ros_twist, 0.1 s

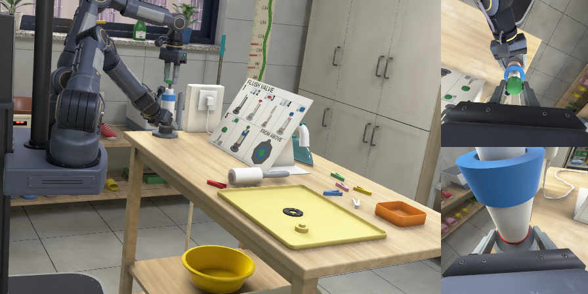R 474 337 44, 60 58 -55, 70 -72 0, 79. L 474 338 225, 0 0 -100, -44 90 0, 36. Base. Camera -143 -1798 566, 36 90 -26, 93 -34 12

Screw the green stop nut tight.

right_twist: {linear: {x: 0.000, y: 0.000, z: 0.000}, angular: {x: 0.00, y: 0.00, z: 0.00}}
right_gripper: {position: 0.068}
left_twist: {linear: {x: 0.000, y: 0.000, z: 0.000}, angular: {x: -0.01, y: 0.00, z: -2.07}}
left_gripper: {position: 0.026}
cmd_vel: {linear: {x: 0.000, y: 0.000}, angular: {z: 0.00}}
